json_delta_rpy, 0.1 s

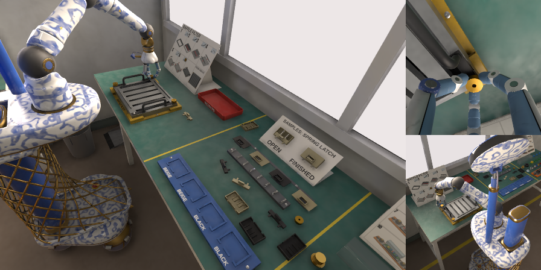R 558 236 46, 1 0 -100, 87 49 1, 19, tips 0 -17 145, 17 8 146, -14 10 146. Base. Camera 148 -963 677, 42 63 -66, 85 -52 6

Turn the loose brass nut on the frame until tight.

{"arm": {"position": {"x": 0.1, "y": -0.6, "z": -0.3}, "rotation": {"roll": -0.1, "pitch": 0.0, "yaw": -4.6}, "grip": 0.17, "thumb": {"thumb_x": 0.0, "thumb_y": 1.3, "thumb_z": -2.2}, "index": {"index_x": -1.1, "index_y": -1.0, "index_z": -3.1}, "middle": {"middle_x": 1.0, "middle_y": -0.1, "middle_z": -3.0}}}
